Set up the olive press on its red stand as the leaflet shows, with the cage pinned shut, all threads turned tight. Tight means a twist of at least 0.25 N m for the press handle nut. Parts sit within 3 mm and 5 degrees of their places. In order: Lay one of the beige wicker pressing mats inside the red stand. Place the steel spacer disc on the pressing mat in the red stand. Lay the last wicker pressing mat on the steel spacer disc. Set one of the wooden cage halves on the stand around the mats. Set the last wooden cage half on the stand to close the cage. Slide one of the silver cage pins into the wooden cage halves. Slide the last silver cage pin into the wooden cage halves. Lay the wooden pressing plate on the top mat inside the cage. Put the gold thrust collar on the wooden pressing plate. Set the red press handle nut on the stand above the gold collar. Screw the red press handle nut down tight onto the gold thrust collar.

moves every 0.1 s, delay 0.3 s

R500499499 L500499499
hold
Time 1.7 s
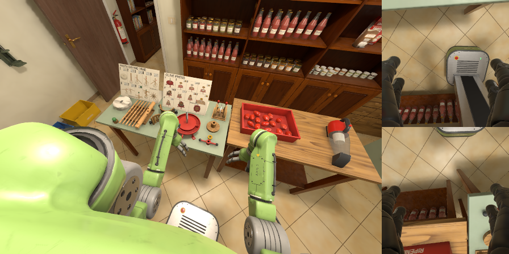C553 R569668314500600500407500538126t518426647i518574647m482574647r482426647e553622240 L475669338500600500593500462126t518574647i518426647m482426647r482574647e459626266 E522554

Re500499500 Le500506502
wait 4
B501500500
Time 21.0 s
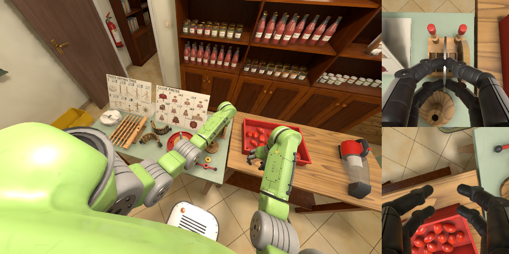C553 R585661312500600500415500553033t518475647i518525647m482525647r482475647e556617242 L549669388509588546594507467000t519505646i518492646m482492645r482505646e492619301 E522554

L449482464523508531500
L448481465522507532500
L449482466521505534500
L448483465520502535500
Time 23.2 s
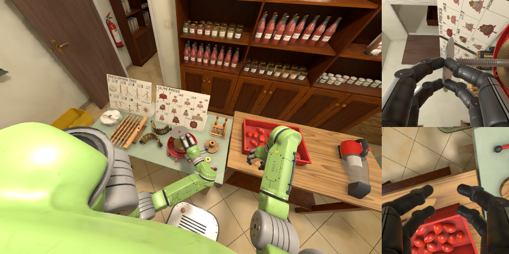C553 R585661313500600500415500553033t518475647i518525647m482525647r482475647e557617243 L489656350453501588501600499000t518505645i518492646m482492646r482505645e452638259 E522554

hold
L501501499504500502500
L502503499506500503500
L502504499507500504500
L501505499507500504500
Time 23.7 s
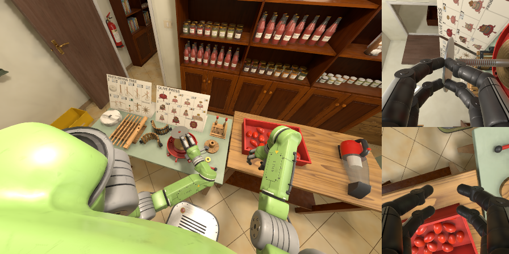C553 R585661313500600501415500553033t518475647i518525647m482525647r482475647e557617243 L489657350453500588500600500000t518505645i518492646m482492646r482505645e452639260 E522554

L501505499507500504500
L502504499507500504500
L502505499507500504500
L501506499507500503500
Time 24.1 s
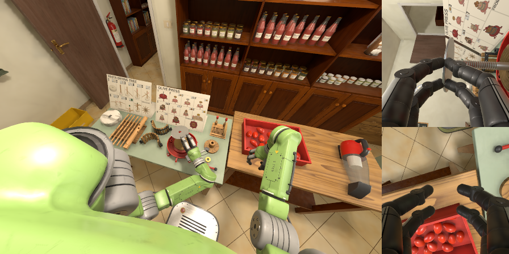C553 R585661313500600501415500553033t518475647i518525647m482525647r482475647e557617243 L490659350453489588495599510000t518505645i518492646m482492646r482505645e455640261 E522554

L501506499
L500508499
L499510499499500500500
L499512499497500499500
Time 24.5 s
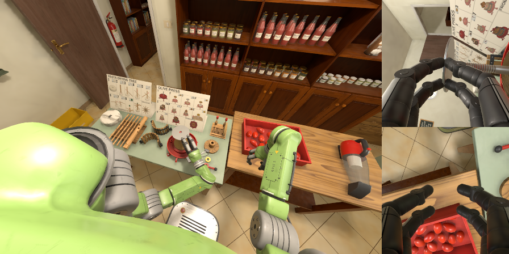C553 R585661313500600501415500553033t518475647i518525647m482525647r482475647e557617243 L491661350454479586490598519000t518505645i518492646m482492646r482505645e459641263 E522554

L499519499494500497500
L499526499490500495500
L500526500489500494500t500470480i500546462r500459468
L500522500489500494500
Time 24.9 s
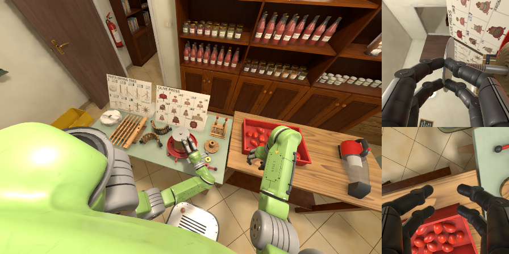C553 R585661313500600501415500553033t518475647i518525647m482525647r482475647e557617243 L491667350454482587491598516000t518505645i518492646m482492646r482505645e460642264 E522554

L499516500490500494500
L499510500491501495500
L498507500492501496500
L498506501492500496500
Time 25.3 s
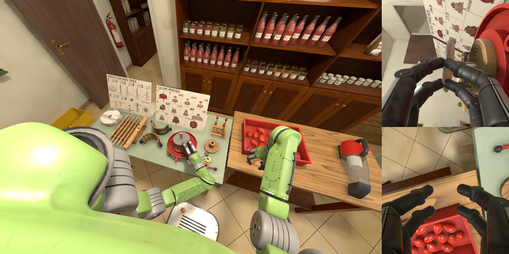C553 R585661313500600500415500553033t518475647i518525647m482525647r482475647e557617243 L491678350453501588500600499000t518505646i518492646m482492646r482505645e460642263 E522554

L498506501492499496500
L498506501493500496500
L498504502495500497500
L498502501498500499500
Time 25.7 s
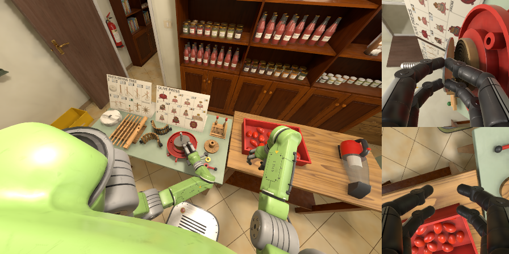C553 R585661313500600501415500553033t518475647i518525647m482525647r482475647e557617244 L491682350454515587507599486000t518505646i518492646m482492646r482505645e458641263 E522554

hold
hold
L499499500
hold
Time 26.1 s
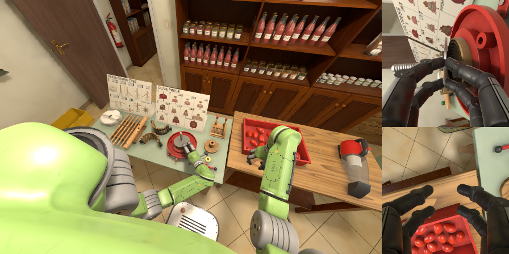C553 R585661313500600501415500553033t518475647i518525647m482525647r482475647e557617244 L491684351454522586510598481000t518505646i518492646m482493645r482505645e457641263 E522554

hold
hold
R502499507 L498500501t500481489i500531480m500529481r500472483
R506498515 Lt500497499i500506498m500506498r500494498
R509498522 L498500502t500501500i500499500m500499500r500501500
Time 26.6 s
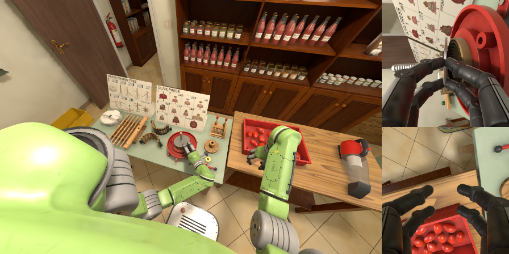C553 R585661313500600501415500553033t518475647i518525647m482525647r482475647e557617244 L491684350454522586510598481000t518505646i518492646m482493645r482505645e457641262 E522554

R510498526 Lt500501500m500499500
R508498522 Lt500501499i500498499m500499499r500501499
R505498515 L498499500t500502500i500498500m500498500r500501500
R503499507 L501498493t500505500i500495500m500494500r500505500
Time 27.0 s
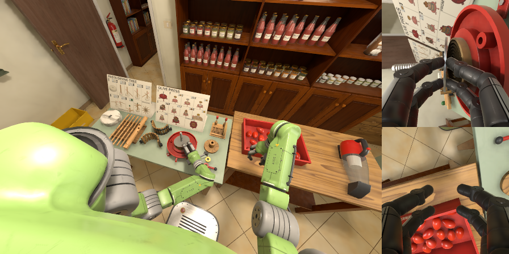C553 R589661322500600500415500553033t518475647i518525647m482525647r482475647e560615253 L491684351454522586510598481001t518508647i518490647m482491646r482508646e457641263 E522554

L506496485t500506500r500506500
R499499497 L509491481t500505500i500497500m500497501r500506500
L511486483500500498500t500504500i500498500m500498501r500504499
L522485494497500491500t500507500i500493500m500493501r500507500
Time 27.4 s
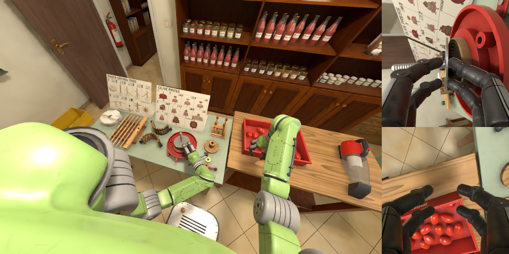C553 R591661326500600500415500553033t518475647i518525647m482525647r482475647e562615256 L492683347455522586510598481010t518513646i518487646m482486646r482514647e456641261 E522554

L534485508494500482500i500493500r500505500
L544487521492500474500
L550490530489499469500
L553490533487497468500
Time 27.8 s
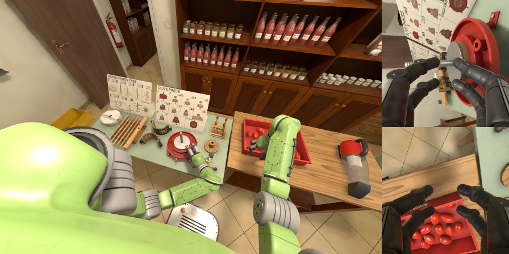C553 R591661326500600501415500553033t518475647i518525647m482525647r482475647e562615256 L502678346459531585523594477023t518520646i518481646m482480647r482521646e459640263 E522554

L554490534486495467500
L553490534485494468500
L552490534484492469500
L552491535482491470500
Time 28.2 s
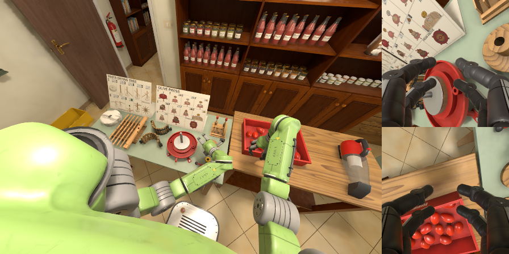C553 R591661326500600501415500553033t518475647i518525647m482525647r482475647e562615256 L525675359477561575564568464027t518522646i518479647m482478647r482521646e474636272 E522554

L551492534481490472500
L545493530482490476500
L536495525484492481500
L523503517490495488500
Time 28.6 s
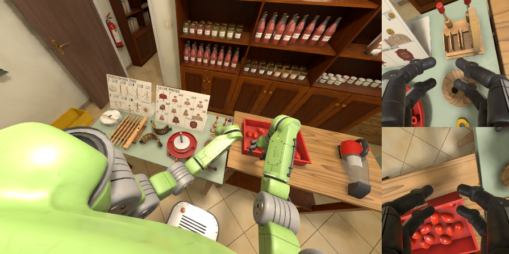C553 R591661326500600501415500553033t518475647i518525647m482525647r482475647e562615256 L549672374499584555590524464027t518522646i518478647m482478647r482521646e490626290 E522554

L511508510495498494500
L502507504
hold
L498501498
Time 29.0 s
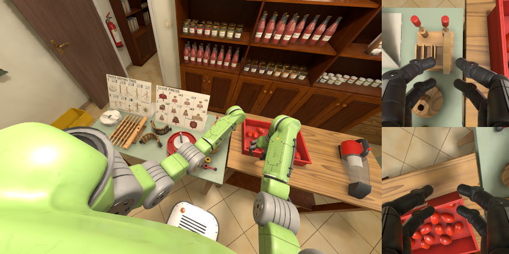C553 R591661326500600500415500553033t518475647i518525647m482525647r482475647e561615255 L561673382511590541595501470027t518522646i518478647m482478647r482521646e498616302 E522554

hold
hold
hold
L500508503
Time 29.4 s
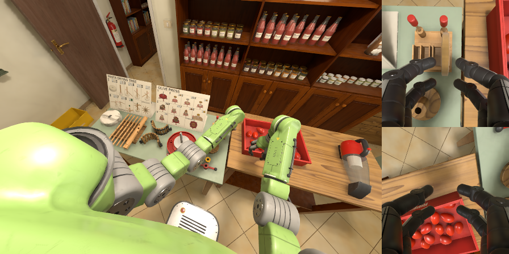C553 R591661326500600501415500553033t518475647i518525647m482525647r482475647e562615255 L561673383512590541595501470027t518522646i518478647m482478647r482521646e498617302 E522554

L501517507499499500500
L501521508
L501520508500500499500t500498500i500503500m500503500r500498500
L501518507t500495500i500505500m500506500r500496500
L501514506r500496500
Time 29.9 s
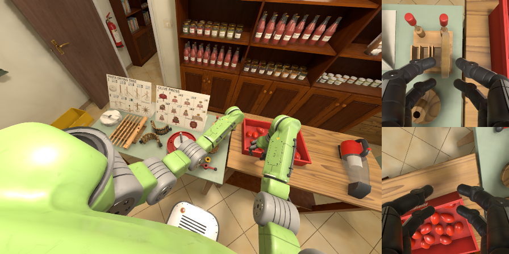C553 R591661326500600501415500553033t518475647i518525647m482525647r482475647e562615256 L562678385512591540596501471027t518522646i518478647m482478647r482521646e500615305 E522554

L500507503t500495500i500505500m500506500r500496500
Lt500496500i500505500m500506500r500496500
Lt500496500i500505500m500506500r500496500
Lt500501500i500505500m500501499r500495500
